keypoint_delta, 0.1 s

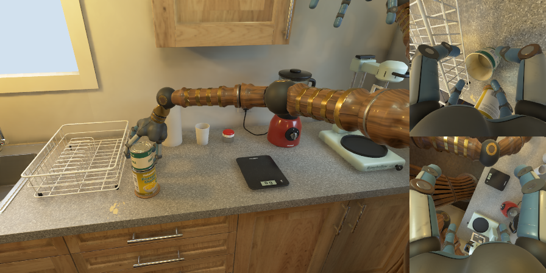R 434 12 790, -25 92 -29, 18 34 92, 195, tips 0 -110 179, 109 0 179, 0 109 179, -109 0 179. L -274 553 863, -47 88 5, 59 27 76, 111, tips 0 65 179, 65 0 179, 0 -66 179, -66 0 179. Camera 639, 0 48 87, 100 0 0

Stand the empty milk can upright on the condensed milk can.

R500500500t500500500i500500500r500500500 L500515503488495485510505514t500489500i490500501m500511500r511500500
